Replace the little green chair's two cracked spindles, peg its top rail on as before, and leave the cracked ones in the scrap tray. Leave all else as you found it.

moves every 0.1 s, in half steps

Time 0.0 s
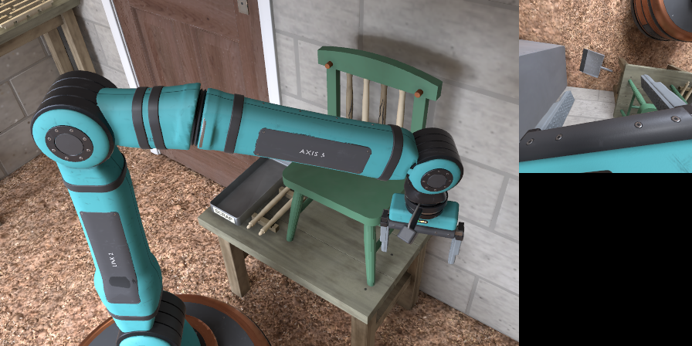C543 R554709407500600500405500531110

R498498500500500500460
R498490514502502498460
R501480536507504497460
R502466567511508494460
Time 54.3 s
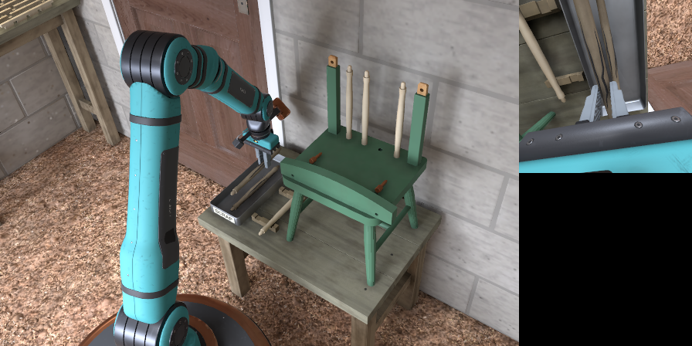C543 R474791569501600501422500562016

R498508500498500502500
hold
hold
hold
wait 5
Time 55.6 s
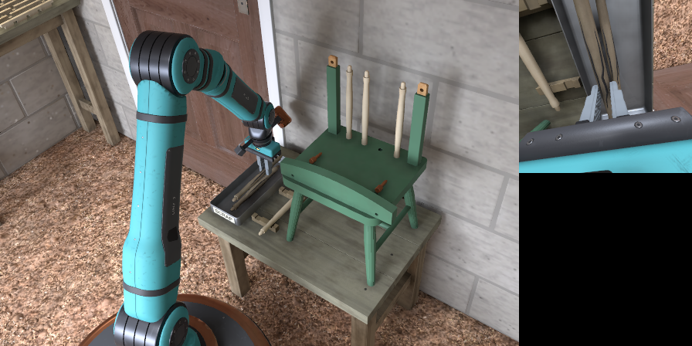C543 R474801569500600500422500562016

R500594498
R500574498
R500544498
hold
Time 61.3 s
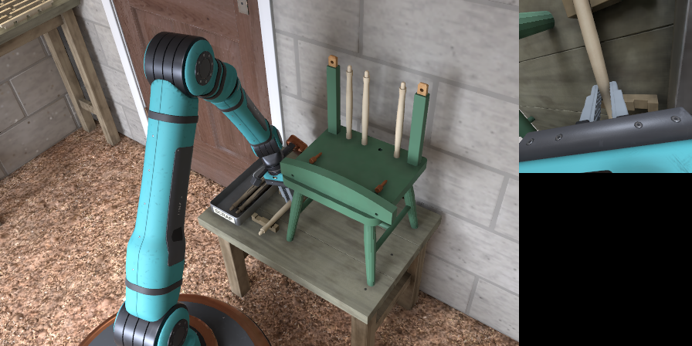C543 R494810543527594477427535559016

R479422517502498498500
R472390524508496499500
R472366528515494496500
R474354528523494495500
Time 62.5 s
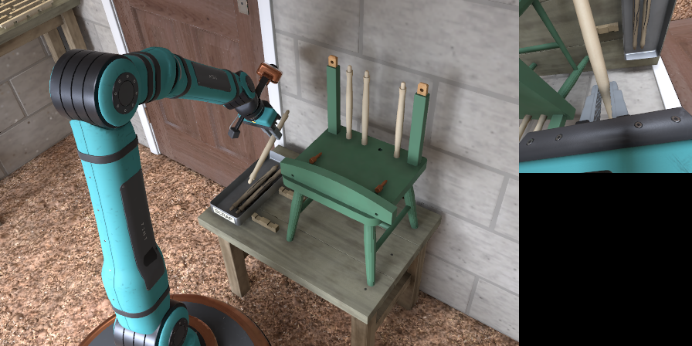C543 R487747555539588527422516561016

R514362504550486487500
R516368500550486487500
R521374495549488485500
R523376493549488483500
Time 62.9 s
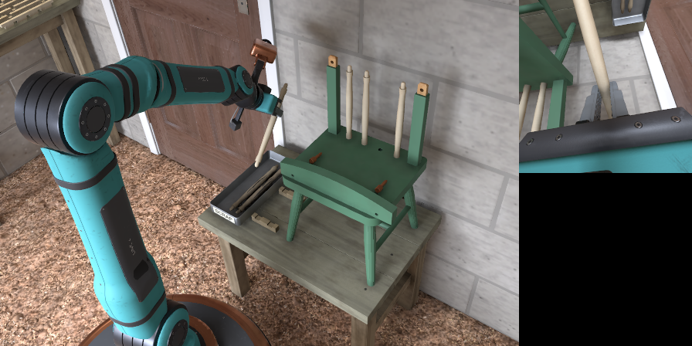C543 R489727555542575552419505558016

R530378490549488481500
R535382485547488481500
R535398483543490482500
R531424482532494487500
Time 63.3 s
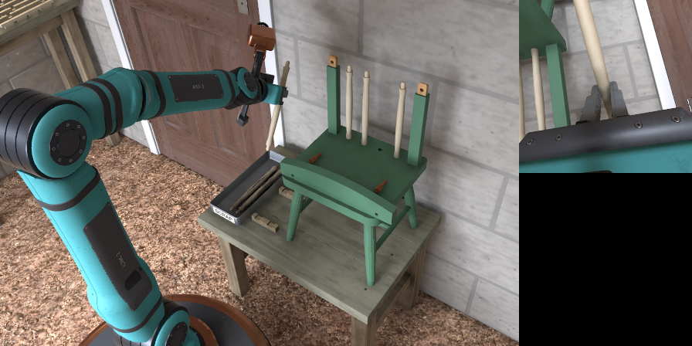C543 R494710553544555571415500553016

R527448482522496489500
R527464484515500492500
R527468484513500492500
R525470483513500492500
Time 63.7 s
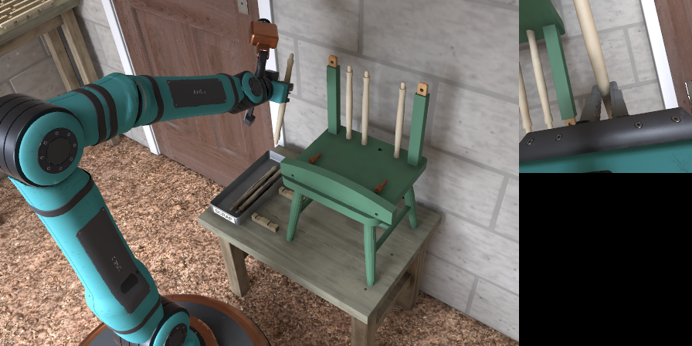C543 R498704551546546576415499552016

R525472483513500492500
R527472482513500492500
R554470465518502490500
R583468445522506485500
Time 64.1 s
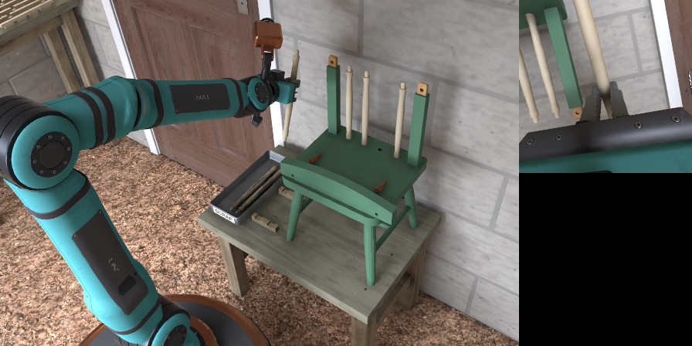C543 R504700548548538579415499552016

R612474427527508484500
R625480417527512482500
R632486414525514481500
R632490412523514481500
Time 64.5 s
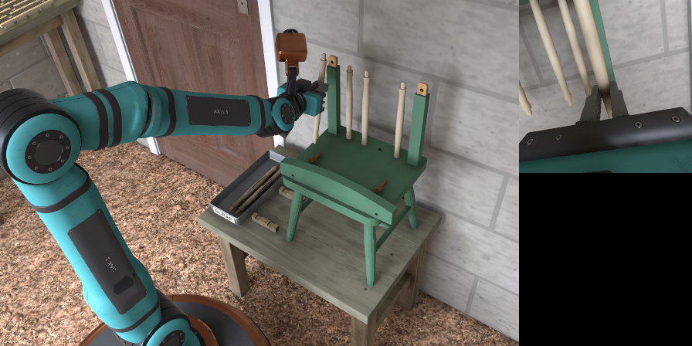C543 R523697536555522581417499556016

R632490412523514481500
R634492416523512481500
R635496445521512483500
R636502482516510484500
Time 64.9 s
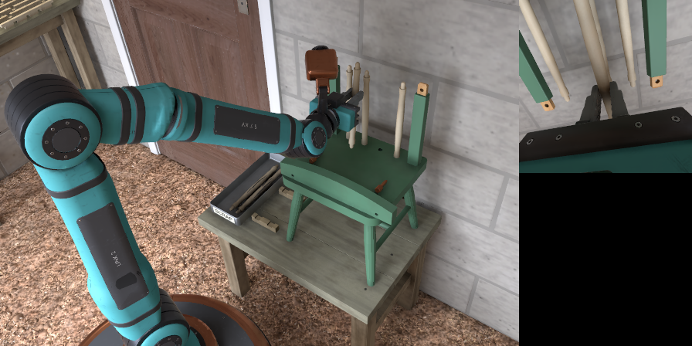C543 R543696524561507579421499561016

R619514517512506488500
R596528536509504491500
R560538533
R529540520
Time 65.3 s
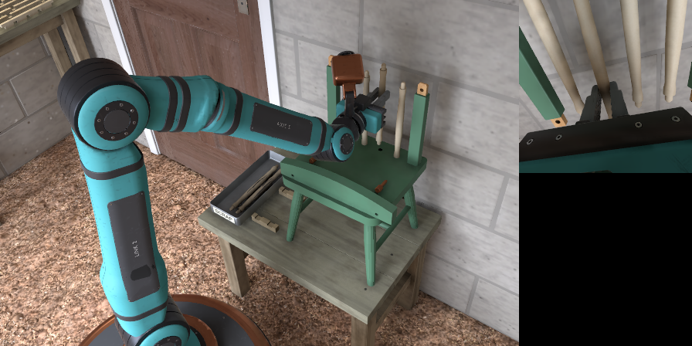C543 R558701529563501578422500563016

R509530507
hold
hold
hold
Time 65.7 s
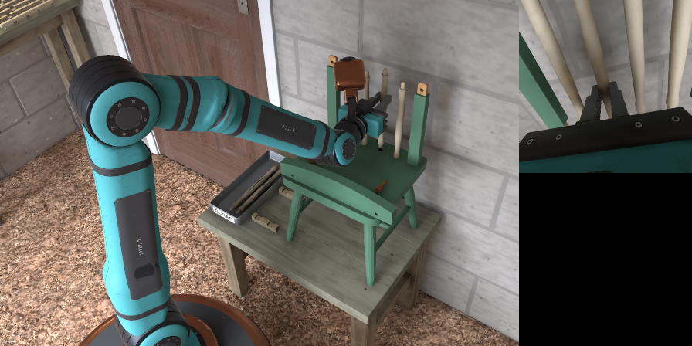C543 R559704529563500578422500563016

R498500500
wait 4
R496496499
hold
hold
R496498499
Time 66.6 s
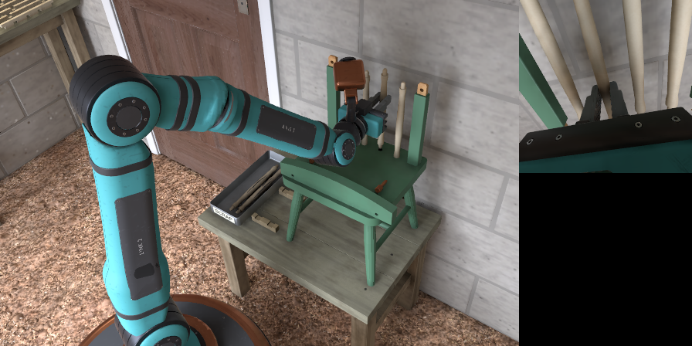C543 R559705529563500578422500563016

R498504498
R498508498
R498510498
R498510498
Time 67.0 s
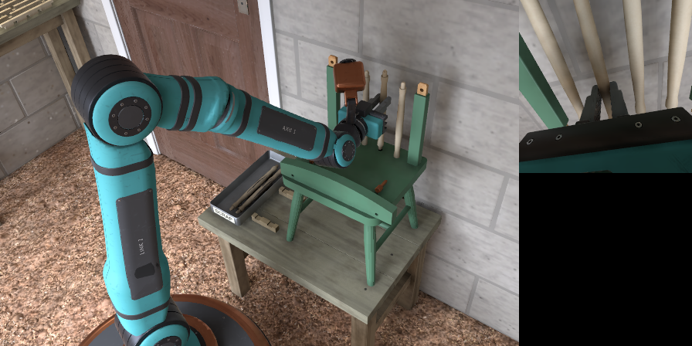C543 R559706529563500578422500563016

R496510499
R496512499
R498512500
R498512500
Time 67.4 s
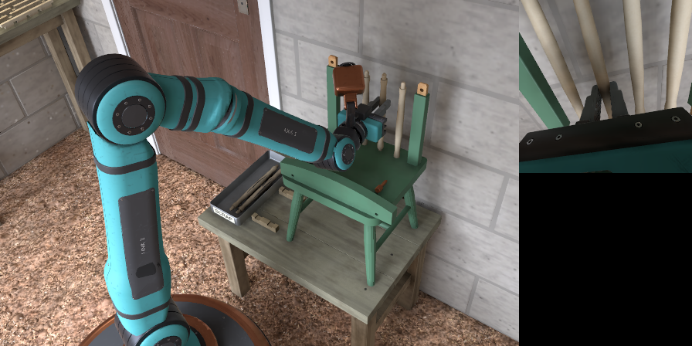C543 R559708529563500578422500563016

R498510498
R498508498
hold
hold
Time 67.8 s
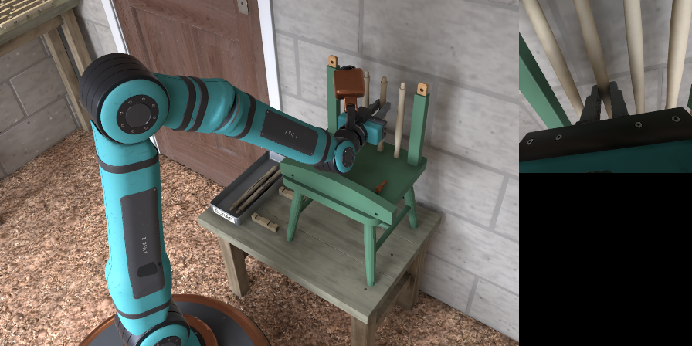C543 R559710529563500578422500563016

hold
R498500500500500500513
hold
hold
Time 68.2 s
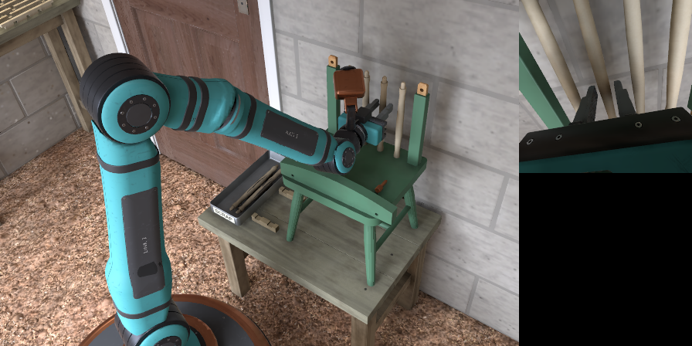C543 R559710529563500578422500563029

hold
R491490491
R479476477
R467462461499502504500
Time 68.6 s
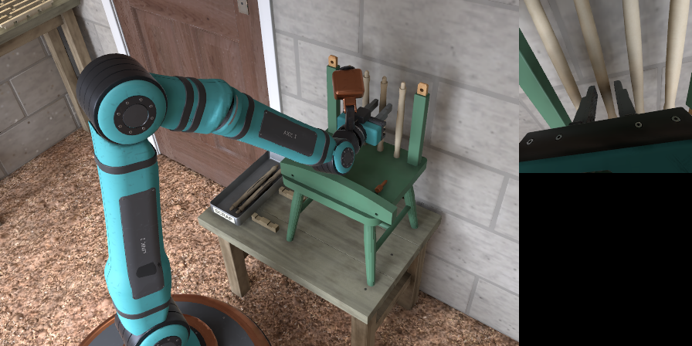C543 R558709528563500578422500563029

R457452447498506512500
R456454443497512522500
R459462448497518532500
R465474452498522540500
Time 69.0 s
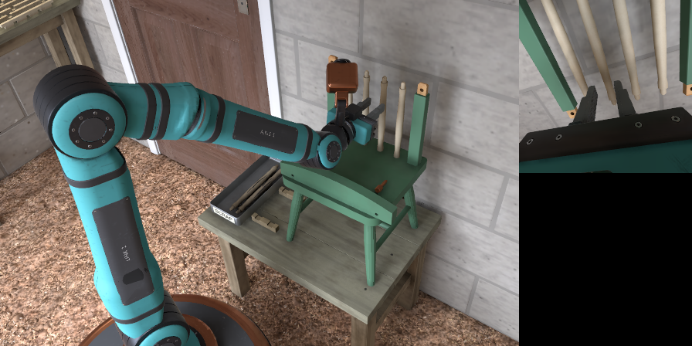C543 R551703519567509574427492568029

R470482457498524544500
R472486459498526544500
R471488461498526544500
R471492463500526544500
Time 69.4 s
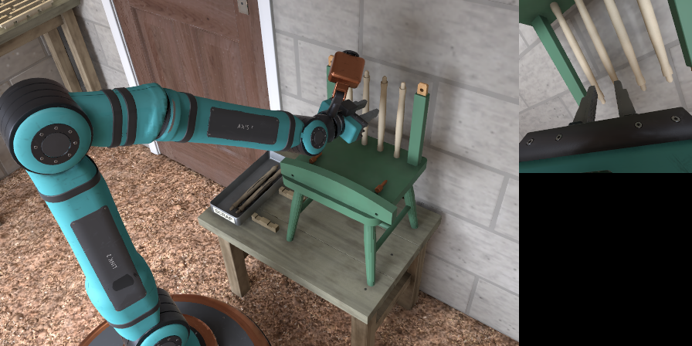C543 R547701513572526564440476577029

R471494463500526544500
R471498463500526544500
R473504464500526544500
R473510466500526544500
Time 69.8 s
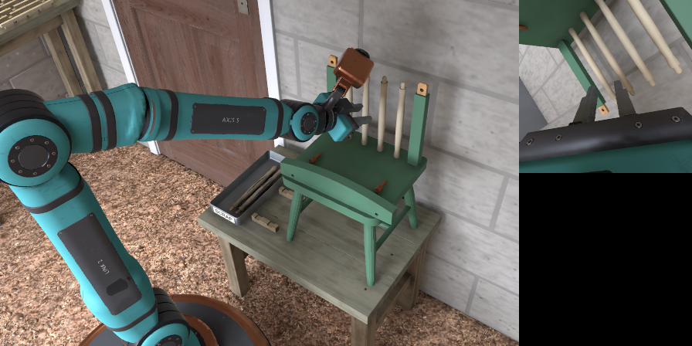C543 R543701508572543554459464584029

R475514466498526544500
R474518468498526544500
R475520466496528544500
R474524468496528542500
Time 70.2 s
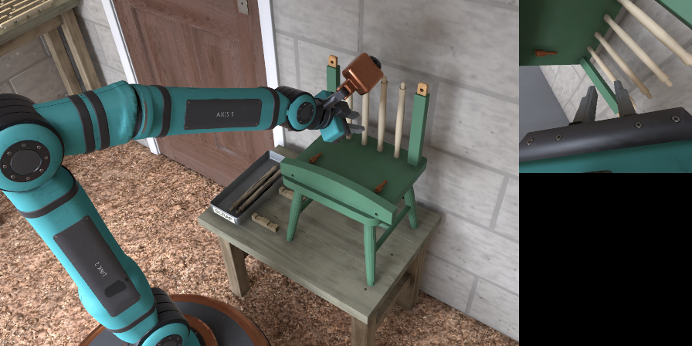C543 R539705504566561544481457588029

R474526468496528542500
R474528470494528542500
R474532470494528544500
R474534472492528543500
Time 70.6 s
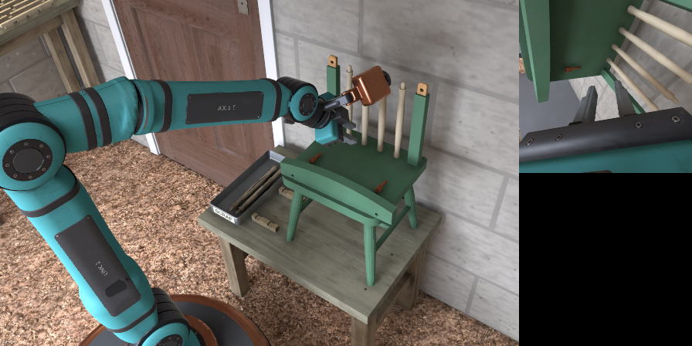C543 R535710499557576533504458590029

R474534472492528543500
R474536474490528543500
R474536474490528543500
R474536474490528543500
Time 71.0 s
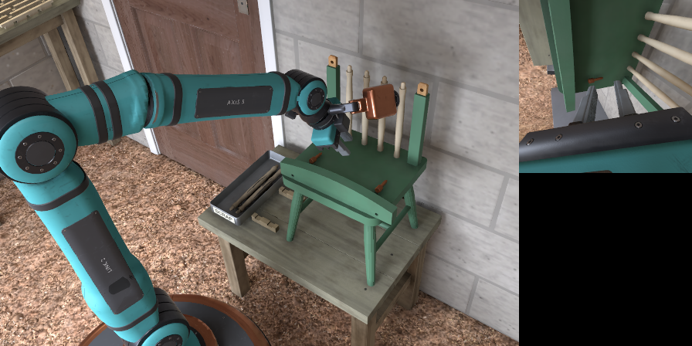C543 R531716495542588521527465590029

R474534474488528543500
R474534474488528541500
R473532476486528540500
R473532476486528540500
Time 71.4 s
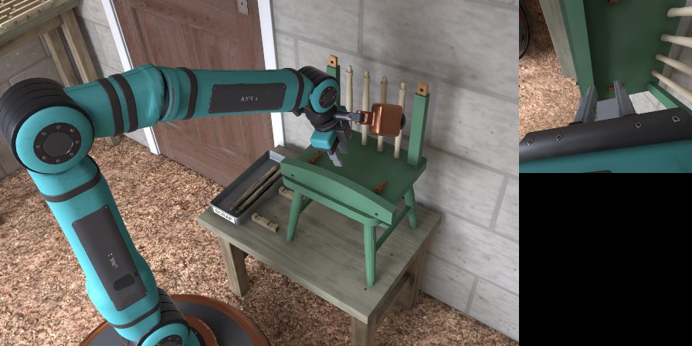C543 R527721491523597511547479586029

R471530476484526542500
R475526478486524538500
R479520481487520532500
R484514486491514523500
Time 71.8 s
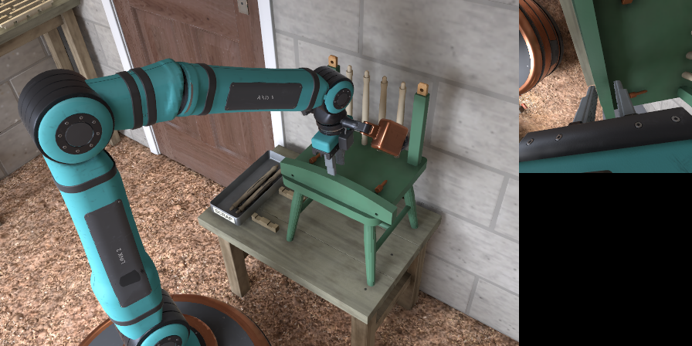C543 R524726488504600502560496580029

hold
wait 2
R498498500
hold
hold
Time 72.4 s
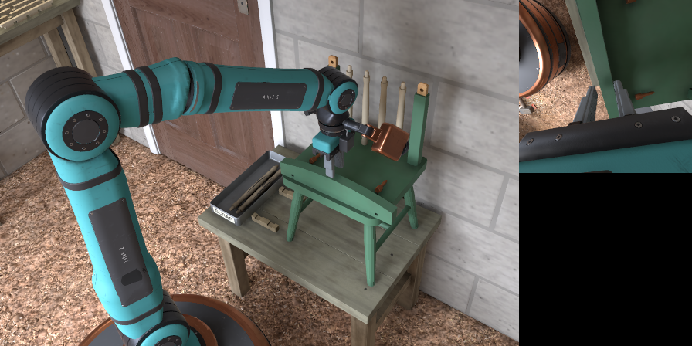C543 R523726487500600500562500578029

R498520500500500500519
R498546500
R496578499500502500500
R496594499
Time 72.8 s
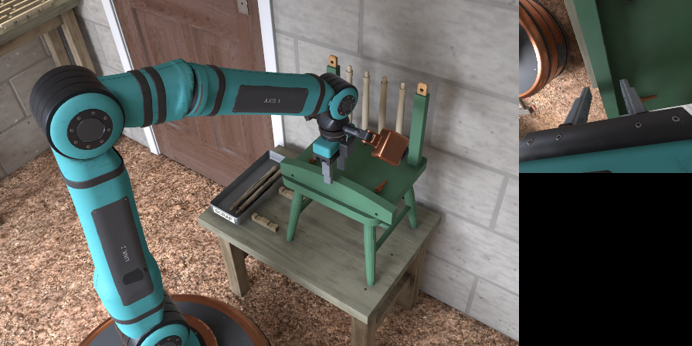C543 R523732488500600500562500578048

R496588497
R498570498
R498542498
hold
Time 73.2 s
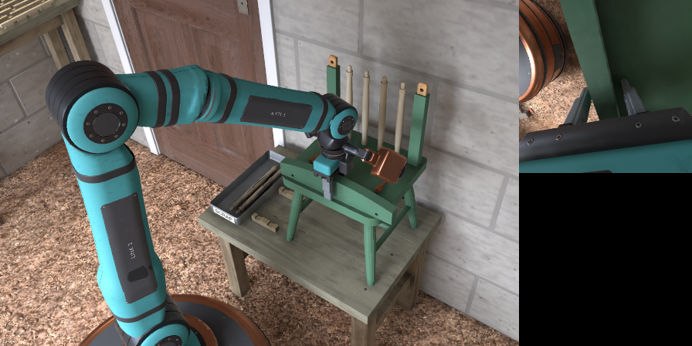C543 R523745487500600500563500578048

hold
hold
hold
R498498500500500500460
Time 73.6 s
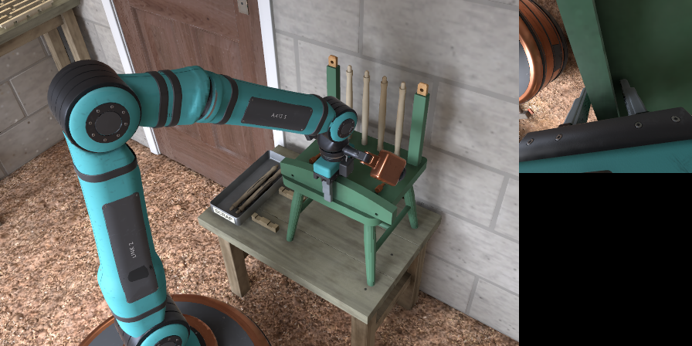C543 R523746487500600500563500578048

R498498500500500500460
R498498500500500500460
R498498498500500500477
R498494498
R498476498
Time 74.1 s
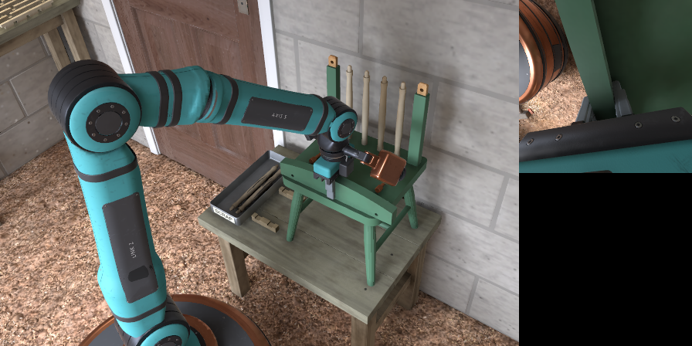C543 R523746487500600500563500578024

R498452500
R498422500
R498402500
R498404500
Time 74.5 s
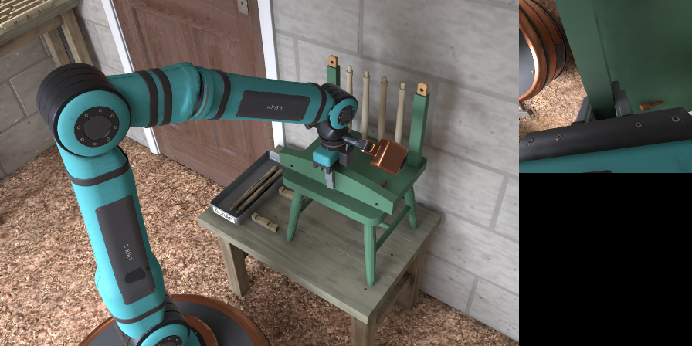C543 R523735487500600500563500578024

R498420500
R498450500
hold
hold
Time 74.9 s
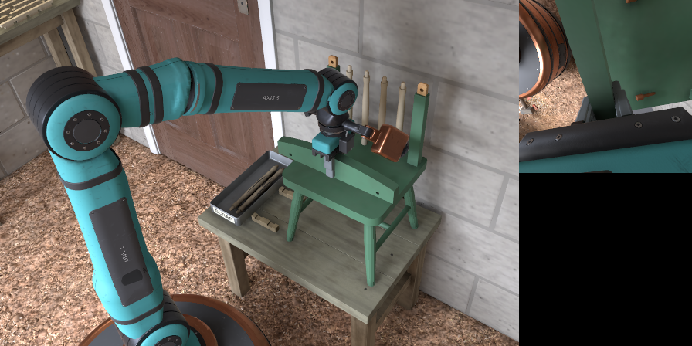C543 R523727487500600500563500578024

hold
hold
R506474511
R515452524
R524422542
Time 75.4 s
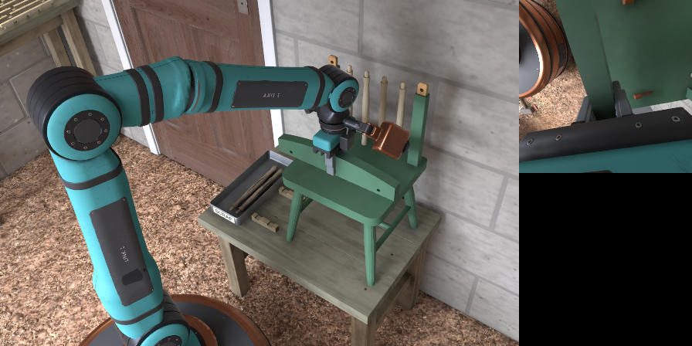C543 R524725489500600500563500578024

R531402553
R537388562
R539382564
R541380567
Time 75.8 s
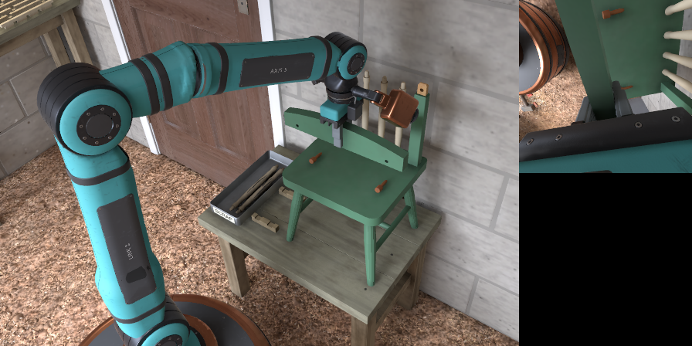C543 R529709498500600500563500578024

R539380566
R541380567
R540380569
R544384571
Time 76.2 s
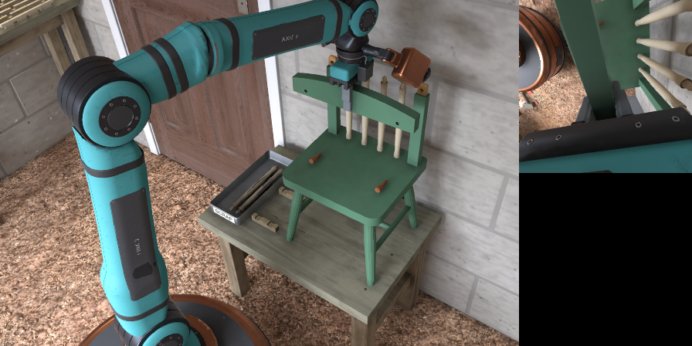C543 R536691508500600500563500578024

R549394578
R560418588
R567444595
R566480588
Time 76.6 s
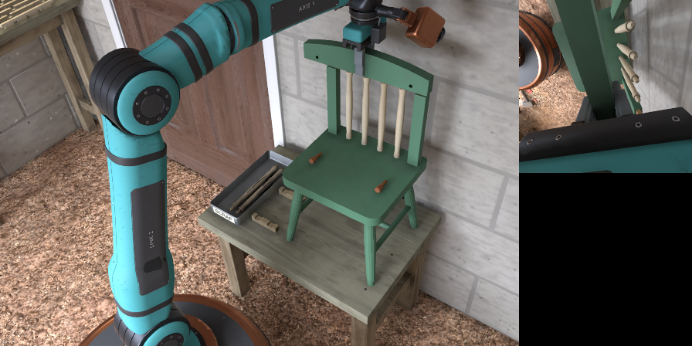C543 R545677521500600500563500578024

R556506575
R535526548
R519532525
R505524509
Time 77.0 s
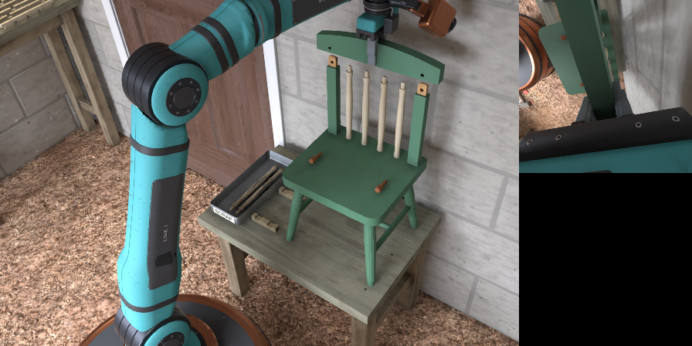C543 R553680531500600500563500578024

hold
hold
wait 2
R498498498
R496504499
